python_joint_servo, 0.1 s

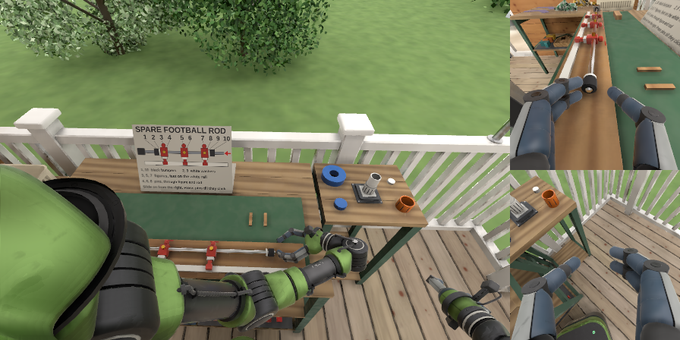R joints 27 -11 132 46 -85 75, 500 -330 185, 68 -22 -70, -30 -95 0, 42, tips 0 -30 145, 12 29 147, -12 29 146. L joints -37 22 62 -64 -108 -156, 453 123 70, -45 80 -39, 89 44 -13, 36, tips 0 27 145, 12 -26 146, -12 -26 147. Torso joints 630. Base. Head 29 47. Camera 102 37 837, 60 33 -73, 48 -88 0
right.servo_j([0.477, -0.193, 2.308, 0.811, -1.482, 1.304])
right.gripper.move(0.042)
right.move_thumb(0.000, -0.030, 0.145)
right.move_index(0.012, 0.029, 0.147)
right.move_middle(-0.012, 0.029, 0.146)
left.servo_j([-0.644, 0.388, 1.074, -1.118, -1.892, -2.716])
left.gripper.move(0.036)
left.move_thumb(0.000, 0.027, 0.145)
left.move_index(0.012, -0.026, 0.146)
left.move_middle(-0.012, -0.026, 0.147)
torso.move(0.630)
base.move(0.000, 0.000, 0.000)
head.move(0.498, 0.819)

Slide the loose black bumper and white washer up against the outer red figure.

right.gripper.move(0.043)
right.move_index(0.012, 0.029, 0.146)
left.servo_j([-0.617, 0.307, 1.312, -1.100, -1.865, -2.659])
left.move_middle(-0.012, -0.026, 0.146)
